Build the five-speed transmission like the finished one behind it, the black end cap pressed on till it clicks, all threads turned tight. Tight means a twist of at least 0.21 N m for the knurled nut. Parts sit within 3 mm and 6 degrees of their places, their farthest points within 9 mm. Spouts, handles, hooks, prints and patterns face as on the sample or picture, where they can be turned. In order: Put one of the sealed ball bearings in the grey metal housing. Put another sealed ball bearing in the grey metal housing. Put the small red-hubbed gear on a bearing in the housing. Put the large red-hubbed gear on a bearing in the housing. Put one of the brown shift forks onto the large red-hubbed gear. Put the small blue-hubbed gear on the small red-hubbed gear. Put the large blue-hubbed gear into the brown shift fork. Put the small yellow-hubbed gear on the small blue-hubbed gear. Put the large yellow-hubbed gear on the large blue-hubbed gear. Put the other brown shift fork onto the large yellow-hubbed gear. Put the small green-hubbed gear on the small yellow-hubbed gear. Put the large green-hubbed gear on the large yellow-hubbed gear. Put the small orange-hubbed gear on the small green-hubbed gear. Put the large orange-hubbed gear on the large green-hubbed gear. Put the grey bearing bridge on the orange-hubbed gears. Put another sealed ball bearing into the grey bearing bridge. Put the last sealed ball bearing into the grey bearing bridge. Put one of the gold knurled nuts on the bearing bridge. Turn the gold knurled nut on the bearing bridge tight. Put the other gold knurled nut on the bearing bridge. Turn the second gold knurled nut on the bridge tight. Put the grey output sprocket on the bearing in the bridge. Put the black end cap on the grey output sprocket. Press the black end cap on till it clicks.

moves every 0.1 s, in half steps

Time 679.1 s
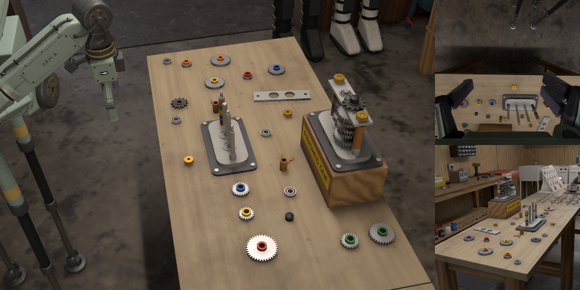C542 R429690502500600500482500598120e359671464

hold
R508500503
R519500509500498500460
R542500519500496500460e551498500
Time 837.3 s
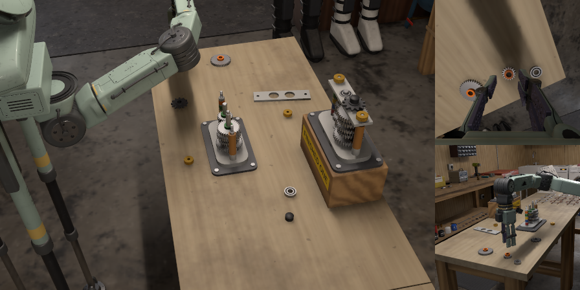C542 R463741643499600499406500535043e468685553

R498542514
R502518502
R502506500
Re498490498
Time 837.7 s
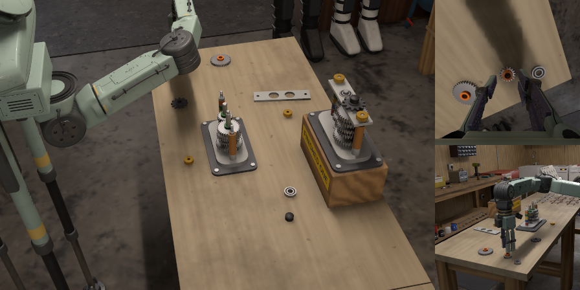C542 R463745644500600500406500535043e468688554

hold
hold
R500506500
R500514502
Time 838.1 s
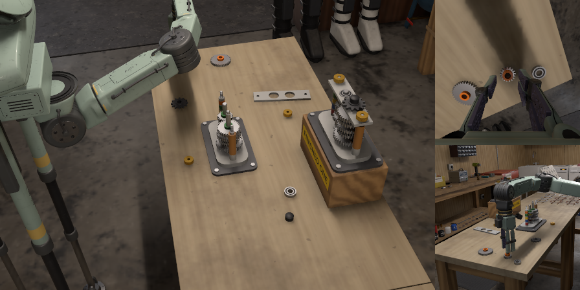C542 R464746644500600500406500535043e468687554

R500524502
R498528502
R500526500
R500518498
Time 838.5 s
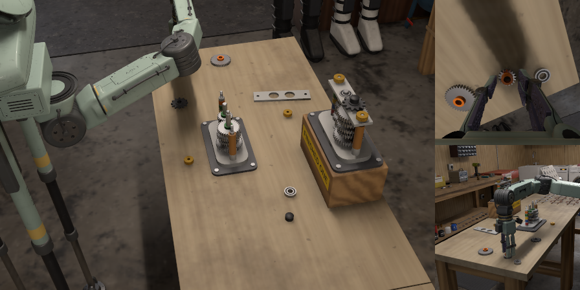C542 R463751645500600500406500535043e469690554

R500508500
R500502500
hold
R500500500500500498470
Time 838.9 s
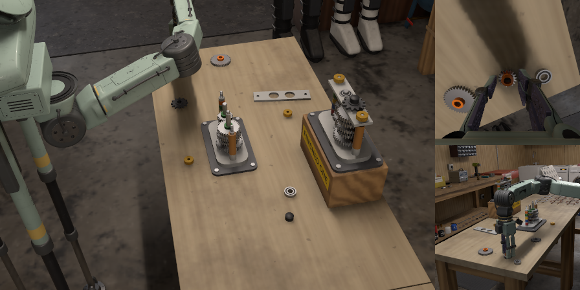C542 R463752645500600500406500535043e469691554

hold
R500500500
hold
hold
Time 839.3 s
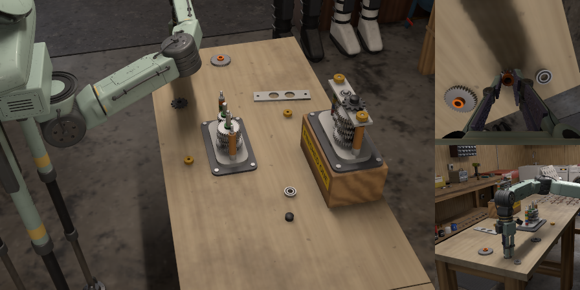C542 R463752645501600500406501535023e469690554

hold
hold
hold
R500498500
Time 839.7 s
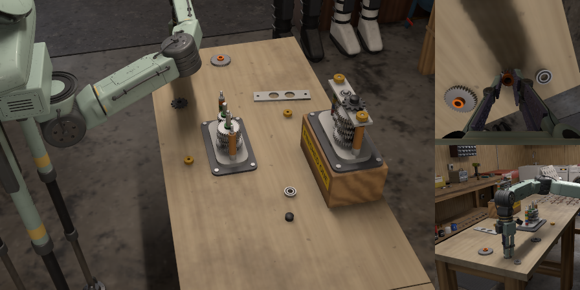C542 R463752645501600500406501535022e469690554

R500488500
R500472498
R504448488500498500500
R508430475e502460478
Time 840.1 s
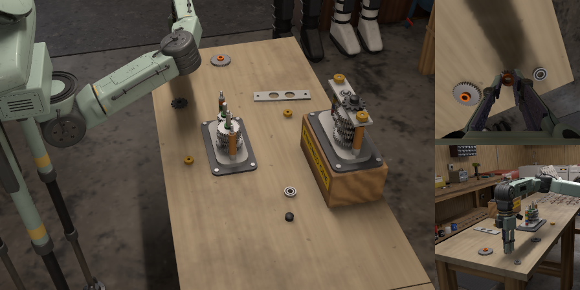C542 R464744643501600500406500534022e469688553

R513420456e509456459
R520420438500498502500e513456443
R526426425e516460428
R528434415498498502500
